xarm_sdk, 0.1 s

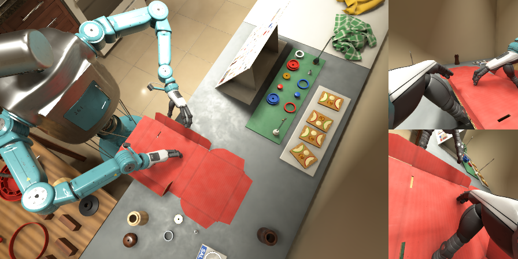R 546 -20 4, 2 1 -100, 64 76 2, 96, tips 14 -29 113, 21 121 115, 4 123 114. L 517 155 61, 28 -68 -67, -92 0 -38, 96, tips 11 15 122, 21 -104 125, 4 -106 125. Base. Camera 863 -93 984, -26 25 -93, 85 52 -10
right.set_servo_cartesian([545.9, -19.7, 4.1, 178.7, 0.3, 139.9])
right.set_gripper_position(850)
right.move_thumb(14.2, -29.0, 113.3)
right.move_index(20.8, 120.7, 114.6)
right.move_middle(3.5, 123.1, 114.4)
left.set_servo_cartesian([517.0, 154.6, 60.9, -150.5, -39.3, -109.7])
left.set_gripper_position(850)
left.move_thumb(11.3, 15.2, 121.6)
left.move_index(20.8, -104.1, 124.8)
left.move_middle(4.2, -105.7, 125.5)
base.move(0.0, 0.0, 0.0)

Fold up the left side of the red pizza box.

right.set_servo_cartesian([545.4, -22.1, -7.0, 177.9, 0.0, 139.7])
right.move_thumb(15.3, -27.4, 114.3)
right.move_index(20.8, 120.0, 114.7)
right.move_middle(3.7, 121.7, 115.4)
left.set_servo_cartesian([520.5, 129.1, 68.4, -154.4, -30.5, -103.9])
left.set_gripper_position(801)
left.move_thumb(18.2, 10.5, 123.7)
left.move_index(20.8, -105.6, 124.2)
left.move_middle(4.1, -105.8, 125.5)
base.move(0.1, 0.1, 0.0)
